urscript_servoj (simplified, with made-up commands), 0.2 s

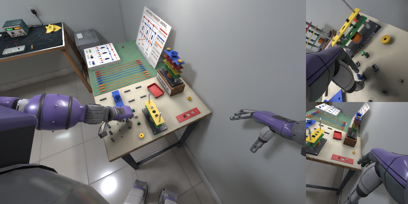R joints 17 93 -31 133 67 -33 28, 328 -249 201, -8 16 -98, 91 42 0, 96, tips 15 -12 123, 21 106 124, 4 106 125, -13 107 122. L joints 49 70 -88 115 9 -27 34, 340 238 26, 20 17 -97, -65 76 0, 14, tips 15 -26 124, 15 -67 126, 7 -44 74, -10 -41 66. Torso joints 523. Base. Camera 93 20 606, 56 16 -82, 27 -96 0
right: servoj([0.2982, 1.6157, -0.5346, 2.3164, 1.1670, -0.5692, 0.4879])
right: rq_move(0)
right: set_thumb([0.015, -0.012, 0.123])
right: set_index([0.021, 0.106, 0.124])
right: set_middle([0.004, 0.106, 0.125])
right: set_ring([-0.013, 0.107, 0.122])
left: servoj([0.8469, 1.2292, -1.5286, 2.0148, 0.1582, -0.4642, 0.5953])
left: rq_move(218)
left: set_thumb([0.015, -0.026, 0.124])
left: set_index([0.015, -0.067, 0.126])
left: set_middle([0.007, -0.044, 0.074])
left: set_ring([-0.010, -0.041, 0.066])
set_torso([0.523])
set_base([0.000, 0.000, 0.0000])

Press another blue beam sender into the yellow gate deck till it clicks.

left: servoj([0.8535, 1.2285, -1.5365, 2.0082, 0.1666, -0.4511, 0.5795])
left: rq_move(231)
left: set_thumb([0.015, -0.030, 0.124])
left: set_index([0.015, -0.063, 0.126])
